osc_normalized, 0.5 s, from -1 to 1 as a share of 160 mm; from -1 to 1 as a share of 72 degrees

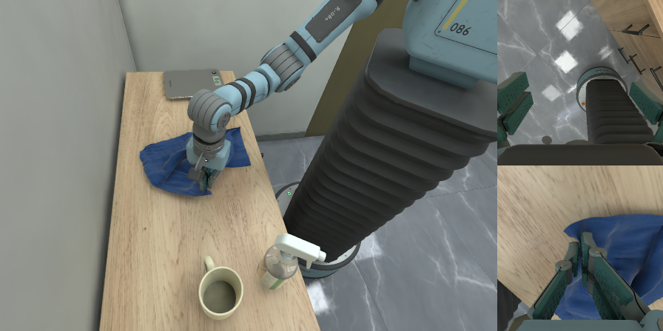R 427 -392 853, 1 -2 -100, 19 -98 2, 2. L 552 212 1004, 0 0 -100, 0 -100 0, 120. Camera 716 -206 1374, -59 -18 -79, -44 89 13

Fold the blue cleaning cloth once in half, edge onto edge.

[-0.037, -0.163, 0.140, 0.004, -0.018, -0.082, 0.95, 0.000, 0.000, 0.000, 0.000, 0.000, 0.000, -1.00]
